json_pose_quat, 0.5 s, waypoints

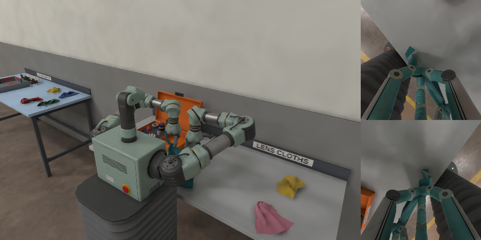R 399 -92 218, 0 0 -100, -100 4 0, 0, tips 0 -8 144, 7 -1 143, -6 5 143. L 404 54 217, -1 0 -100, 100 -3 -1, 0, tips 0 8 144, 7 0 143, -7 -5 144. Base. Camera -569 -685 966, 74 52 -43, 58 -81 1
{"right": {"position": [0.399, -0.092, 0.218], "rotation": [0.000, -0.693, 0.721, 0.002], "gripper": 0.000, "thumb": [0.000, -0.008, 0.144], "index": [0.007, -0.001, 0.143], "middle": [-0.006, 0.005, 0.143]}, "left": {"position": [0.404, 0.054, 0.217], "rotation": [0.002, -0.718, -0.696, 0.002], "gripper": 0.000, "thumb": [0.000, 0.008, 0.144], "index": [0.007, 0.000, 0.143], "middle": [-0.007, -0.005, 0.144]}, "base": [0.000, 0.000, 0.000]}

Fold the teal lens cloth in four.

{"right": {"position": [0.463, -0.095, 0.148], "rotation": [0.002, -0.692, 0.722, 0.000], "thumb": [0.000, 0.002, 0.138], "index": [-0.007, -0.005, 0.134], "middle": [0.008, -0.005, 0.133]}, "left": {"position": [0.468, 0.051, 0.147], "rotation": [-0.002, -0.723, -0.691, 0.000], "thumb": [0.000, -0.002, 0.138], "index": [-0.008, 0.004, 0.134], "middle": [0.008, 0.005, 0.133]}}
